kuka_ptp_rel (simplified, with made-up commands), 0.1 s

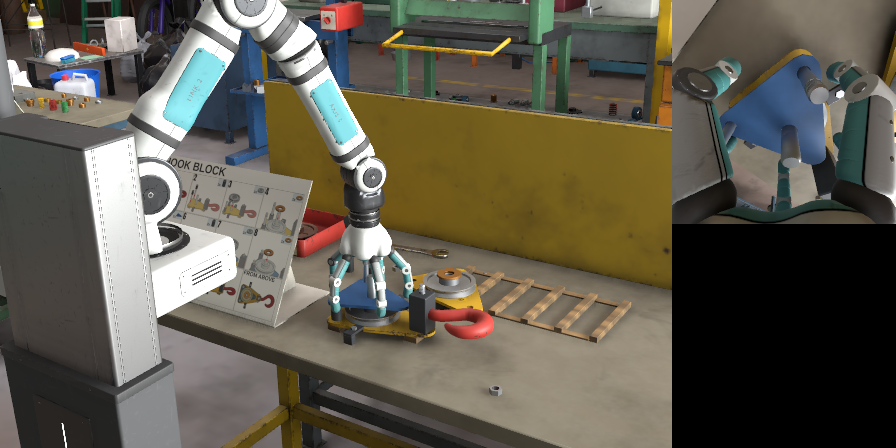R joints 28 28 125 0 27 62, 434 -194 62, 0 0 -100, 0 -100 0, 142, tips 0 -82 144, 76 -21 146, 46 62 146, -46 62 146, -76 -20 146. Torso joints 697. Base. Camera -907 -1144 833, 74 57 -35, 59 -80 -4

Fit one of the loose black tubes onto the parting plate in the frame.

GRIP(136.0)
SET_thumb({thumb_x 0.0, thumb_y 1.7, thumb_z 0.5})
SET_little({little_x -0.8, little_y -1.0, little_z 0.5})
